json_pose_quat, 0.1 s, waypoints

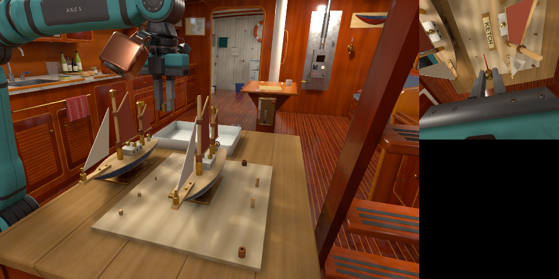R 679 -31 1092, 0 -3 -100, 99 -10 0, 16. Base. Camera 895 -596 1224, -17 92 -35, 98 18 2
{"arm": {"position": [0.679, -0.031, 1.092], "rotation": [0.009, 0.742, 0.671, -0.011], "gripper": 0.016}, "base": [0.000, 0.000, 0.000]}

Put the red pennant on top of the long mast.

{"arm": {"position": [0.744, -0.015, 1.148], "rotation": [-0.001, 0.744, 0.668, 0.001], "gripper": 0.010}}
